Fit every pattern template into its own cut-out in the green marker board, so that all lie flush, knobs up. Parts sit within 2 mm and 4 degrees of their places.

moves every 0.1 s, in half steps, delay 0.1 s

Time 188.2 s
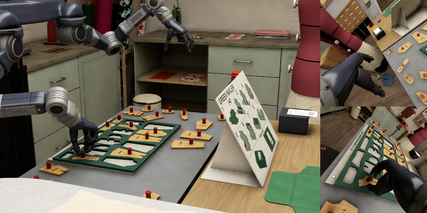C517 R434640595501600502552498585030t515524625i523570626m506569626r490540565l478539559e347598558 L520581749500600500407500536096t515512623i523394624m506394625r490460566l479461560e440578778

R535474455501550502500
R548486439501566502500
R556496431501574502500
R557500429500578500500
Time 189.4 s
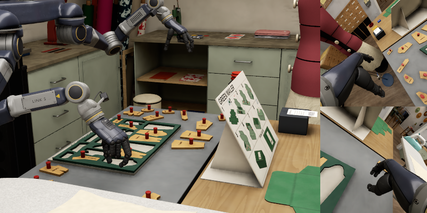C517 R468635554500600502587501451031t515524625i523570626m506570626r490540566l479539560e368600556 L520581749500600500407500536096t515512623i523394624m506394625r490460566l479461560e440578778

R559500428496580502500e608478505
R557500429496580502500e613468511
R557504429498578501500e617462521
R551512435498572501500e613460531
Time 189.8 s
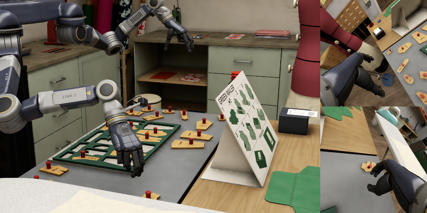C517 R481635538500600501544501410031t515524625i523570626m506570626r490540566l479539560e390595557 L520581749500600500407500536096t515512623i523394624m506394625r490460566l479461560e439578778

R541520448498560501500e600462538
R527520465498540501500
R512518482498520501500
R501510493497508499500
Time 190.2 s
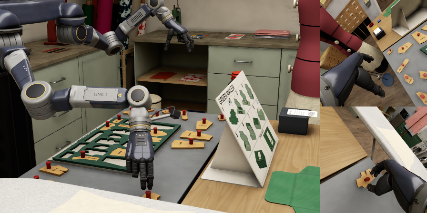C517 R491639527500600501502501400031t515524625i523570626m506570626r490540566l479539560e411588563 L520581749500600500407500536096t515512623i523394624m506394625r490460566l479461560e439578778

hold
hold
hold
R498500501
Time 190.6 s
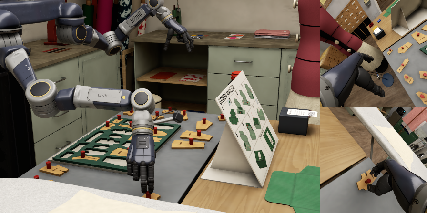C517 R491640526500600500498500400031t515524625i523570626m506570626r490540566l479539560e412587565 L520581749500600500407500536096t515512623i523394624m506394625r490460566l479461560e439578778

hold
R496500502
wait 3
R498506501t500506500i500493500m500494500
R497514499
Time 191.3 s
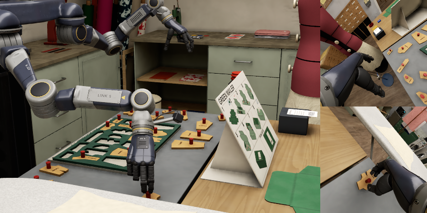C517 R491640526500600500498500400031t515524625i523570626m506570626r490540566l479539560e412588565 L520581749500600500407500536096t515512623i523394624m506394625r490460566l479461560e439578778

R497522499t500506500i500493500m500494500
R497524499t500505500i500493500m500494500
R497520499t500505500i500493500m500494500
R498514501t500505500i500493500m500494500
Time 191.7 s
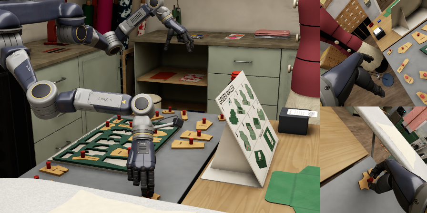C517 R491645526500600500498500400015t515531625i524561626m506562626r490540566l479539560e413589566 L520581749500600500407500536096t515512623i523394624m506394625r490460566l479461560e439578778

R498508501t500505500i500492499m500494500
R496504502t500502499i500497499m500499499
Rt500504499i499497499m500499499r500500499l500500499
Ri499498499r500500498l500500498
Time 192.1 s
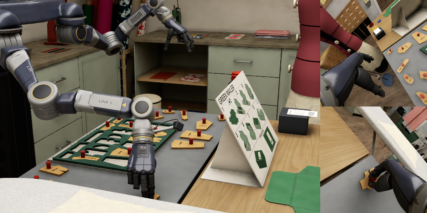C517 R491647526500600500498500400007t515534625i524555626m506557626r490540566l479539560e413590566 L520581749500600500407500536096t515512623i523394624m506394625r490460566l479461560e439578778

R497502499r500500497
R497500499l500500498
R494488507500496500500
R493476520500492500500
R486460549500484500500
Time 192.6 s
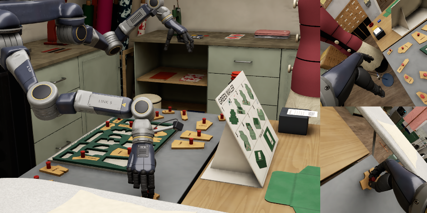C517 R491646527500600500499500400007t515534625i524555626m506557626r490540563l479539557e412590566 L520581749500600500407500536096t515512623i523394624m506394625r490460566l479461560e439578778

R478448578500474500500e458514476
R471452603500464500500e453518481
R467466620501458502500e457524490
R468482626501456502500e465528499
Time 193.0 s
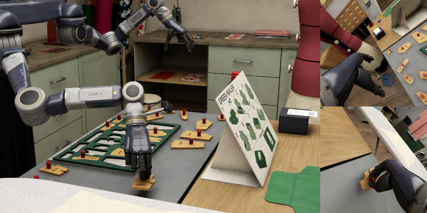C517 R487637543500600499518499402007t515534625i524555626m506557626r490540563l479539557e403594562 L520581749500600500407500536096t515512623i523394624m506394625r490460566l479461560e439578778

R468494626501456502500e472528505
R470500625502456499500e477526507
R470500625502456499500e487522510
R468500626501456502500e494518511
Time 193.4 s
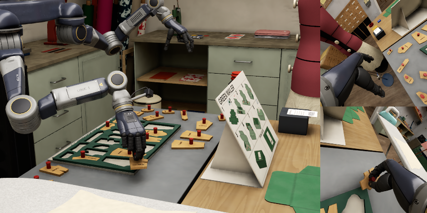C517 R480634570501600499549499413007t515534625i524555626m506557626r490540563l479539557e396600562 L520581749500600500407500536096t515512623i523394624m506394625r490460566l479461560e439578778

R468500626501456502500e504514514
R468500626501456502500e511510515
R467500624502456499500e516508517
R467498624502456499500t502504499e521508519
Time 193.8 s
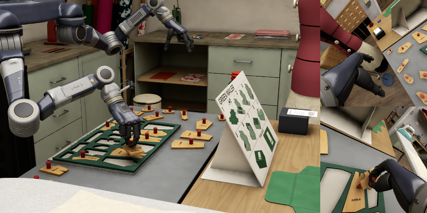C517 R474634598500600499575500433007t515534625i524555626m506557626r490540563l479539557e396603565 L520581749500600500407500536096t515512623i523394624m506394625r490460566l479461560e439578778

R469498623503458497500e527508523
R468498622504458494500e528506525
R466498622503456492500e527508528
R466498622504456490500e530506531
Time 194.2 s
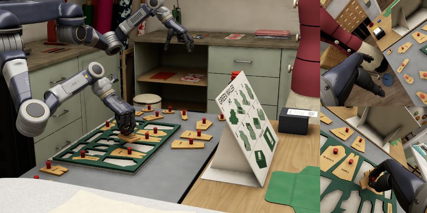C517 R467634625503600501592498461007t516534625i524555626m506557626r490540563l479539557e402605570 L520581749500600500407500536096t515512623i523394624m506394625r490460566l479461560e439578778

R467500620504458490500e531506533
R469512608504462490500e525508533
R474524589504468490500e514510529
R483528557503480492500e504510516
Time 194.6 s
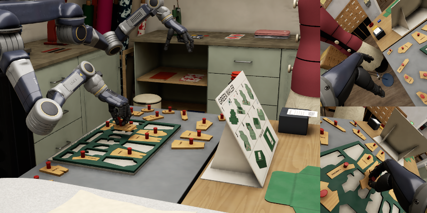C517 R461635651509599505599491491007t516534625i524555626m506557626r490540563l479539557e408606577 L520581749500600500407500536096t515512623i523394624m506394625r490460566l479461560e440578778

R490522528502490495500t500504499
R493512509
hold
hold
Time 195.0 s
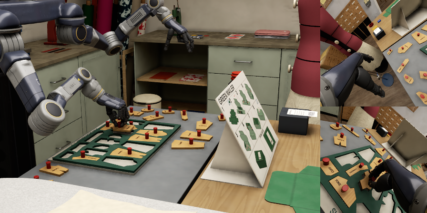C517 R459640660513599507599487501007t516534625i524555626m506557626r490540563l479539557e409608580 L520581749500600500407500536096t515512623i523394624m506394625r490460566l479461560e440578778

hold
R499500498500498500500
hold
R497502499500498496500
